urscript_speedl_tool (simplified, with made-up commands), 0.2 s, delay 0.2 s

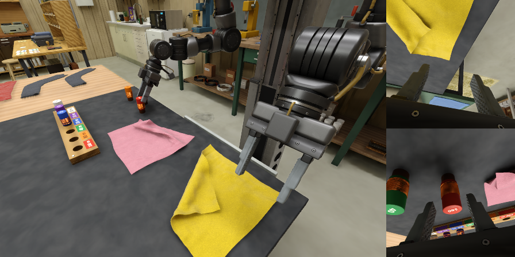R -227 317 700, -45 86 -25, 49 0 -87, 49. L 109 243 193, -36 87 -34, 69 0 -73, 66. Base. Camera 1189, -1 57 82, 100 2 0

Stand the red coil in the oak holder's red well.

right: speedl(in_tool([0.001, 0.005, 0.010, 0.00, 0.00, 0.00]), a=5)
right: rq_move(140)
left: speedl(in_tool([0.000, 0.000, 0.000, 0.00, 0.00, 0.00]), a=5)
left: rq_move(103)
set_base([0.000, 0.000, 0.00])
